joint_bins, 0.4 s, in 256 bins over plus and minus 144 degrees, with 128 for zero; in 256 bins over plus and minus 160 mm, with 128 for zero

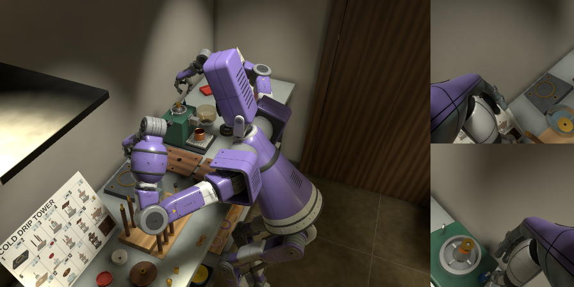R joints 137 73 -95 85 96 -64 -3, 573 -410 261, 0 0 -100, 97 25 0, 20, tips 15 29 124, 24 65 126, 7 64 125, -10 40 66. L joints 108 59 -24 125 85 -115 44, 418 251 384, 0 0 -100, -99 15 0, 43, tips 15 -18 124, 24 -75 126, 6 -76 125, -10 -40 66. Torso joints 367. Base. Camera -245 1096 1313, 30 -71 -64, -92 -40 1

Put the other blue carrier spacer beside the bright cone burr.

128 128 128 128 128 128 128 54 128 128 128 128 128 128 128 128 128 128 128 128 128 128 128 128 128 128 128 112 128 128 128 128 128 128 128 128 128 128 128 128 128 128 128 128
